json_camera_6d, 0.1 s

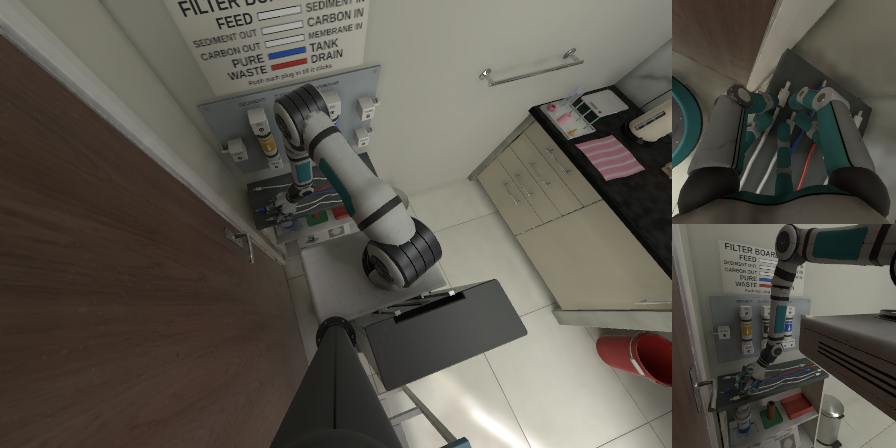R -279 -49 1044, -61 41 68, 2 -85 53, 30, tips 0 -24 146, 22 -7 146, 13 18 146, -13 18 146, -22 -7 145. Base. Camera 1013, 0 -36 -93
{"arm": {"position": [-0.279, -0.049, 1.044], "rotation": [-0.790, -0.341, -0.509, 0.021, -0.845, 0.534], "gripper": 0.030, "thumb": [0.000, -0.024, 0.146], "index": [0.022, -0.007, 0.146], "middle": [0.013, 0.018, 0.146], "ring": [-0.013, 0.018, 0.146], "little": [-0.022, -0.007, 0.145]}, "base": [0.000, 0.000, 0.000]}

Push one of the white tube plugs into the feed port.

{"arm": {"position": [-0.290, -0.044, 1.052], "rotation": [-0.793, -0.331, -0.512, 0.008, -0.845, 0.535], "gripper": 0.024, "thumb": [0.000, -0.021, 0.145], "index": [0.017, -0.006, 0.144], "middle": [0.011, 0.014, 0.144], "ring": [-0.011, 0.014, 0.144], "little": [-0.017, -0.006, 0.144]}, "base": [0.000, 0.000, -0.001]}
